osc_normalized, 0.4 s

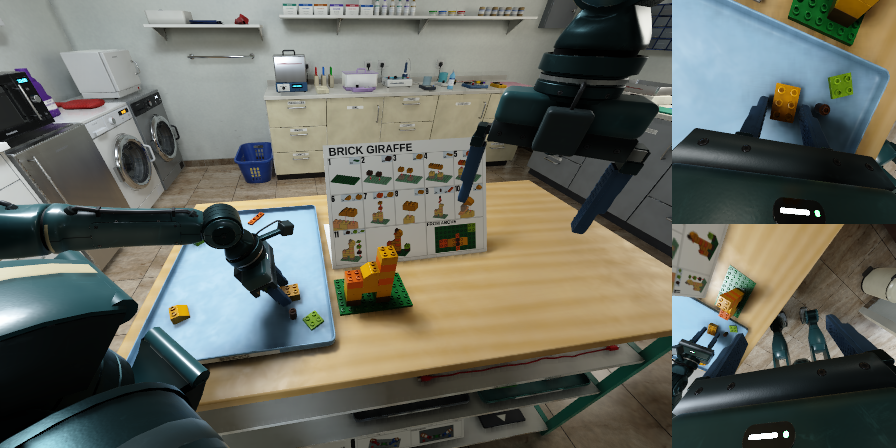R 444 6 315, 0 0 -100, 0 -100 0, 110. L 355 345 27, 28 -25 -92, -67 -75 0, 44. Base. Camera 103 47 482, 68 43 -59, 54 -84 0

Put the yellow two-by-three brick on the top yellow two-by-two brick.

[0.000, 0.000, 0.000, 0.000, 0.000, 0.000, -1.00, 0.000, -0.001, -0.003, 0.000, 0.000, 0.000, 0.94, 0.000, 0.000, 0.000]
